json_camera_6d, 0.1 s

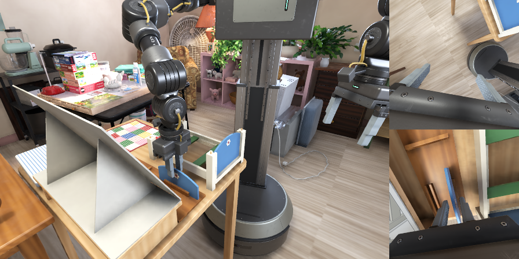R -60 125 666, 4 89 46, 62 -38 68, 26. L 380 -2 549, -14 89 43, -14 -45 88, 110. Base. Camera 491, -3 -89 -46
{"right": {"position": [-0.060, 0.125, 0.666], "rotation": [-0.780, -0.261, 0.569, 0.625, -0.376, 0.684], "gripper": 0.026}, "left": {"position": [0.380, -0.002, 0.549], "rotation": [-0.980, -0.061, -0.191, -0.144, -0.448, 0.882], "gripper": 0.110}, "base": [0.000, 0.000, 0.000]}

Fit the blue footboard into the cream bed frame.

{"right": {"position": [-0.060, 0.135, 0.671], "rotation": [-0.780, -0.260, 0.570, 0.625, -0.373, 0.686], "gripper": 0.026}, "left": {"position": [0.380, -0.002, 0.549], "rotation": [-0.980, -0.061, -0.191, -0.144, -0.447, 0.883], "gripper": 0.110}, "base": [0.000, 0.000, 0.000]}
